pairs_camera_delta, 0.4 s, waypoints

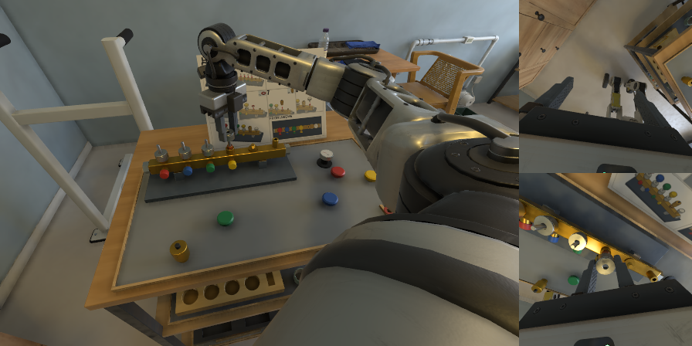R -82 -104 580, 0 73 68, 60 -55 58, 31. L -425 184 91, 0 73 69, 69 -50 53, 110. Base. Head -47 43. Camera 1270, 0 -73 -69

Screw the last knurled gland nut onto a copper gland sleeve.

R: position x=+0 y=+24 z=+23 rotation rx=+0.0 ry=-1.7 rz=-1.6 grip=-5 | L: position x=+0 y=+0 z=+0
